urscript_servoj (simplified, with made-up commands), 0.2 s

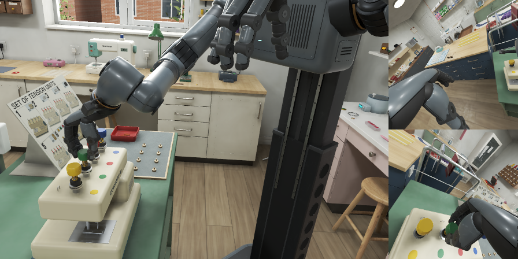R joints 48 14 -47 65 8 -102 108, 661 -127 250, 1 1 -100, 42 -91 0, 22, tips 16 26 124, 25 64 125, 6 64 125, -14 43 57. L joints 37 67 -12 127 61 -95 48, 549 258 541, 0 0 -100, -100 0 0, 96, tips 17 13 122, 29 -106 123, 6 -107 125, -18 -107 121. Torso joints 865. Camera 857 515 597, -59 -70 -40, -78 62 6
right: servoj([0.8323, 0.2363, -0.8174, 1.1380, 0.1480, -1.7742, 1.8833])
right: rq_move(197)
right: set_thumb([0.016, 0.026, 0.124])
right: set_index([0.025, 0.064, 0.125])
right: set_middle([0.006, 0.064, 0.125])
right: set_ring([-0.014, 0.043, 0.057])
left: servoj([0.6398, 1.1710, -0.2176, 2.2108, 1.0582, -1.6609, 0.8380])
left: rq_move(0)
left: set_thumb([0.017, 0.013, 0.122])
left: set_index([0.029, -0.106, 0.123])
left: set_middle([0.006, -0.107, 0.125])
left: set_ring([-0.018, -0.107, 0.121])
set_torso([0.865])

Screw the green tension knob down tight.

right: servoj([0.9235, 0.1162, -0.7494, 0.9062, 0.1646, -1.8657, 2.0837])
right: set_thumb([0.016, 0.025, 0.124])
right: set_index([0.025, 0.065, 0.125])
right: set_middle([0.006, 0.065, 0.125])
right: set_ring([-0.014, 0.042, 0.057])
left: servoj([0.6410, 1.1706, -0.2179, 2.2118, 1.0586, -1.6622, 0.8395])
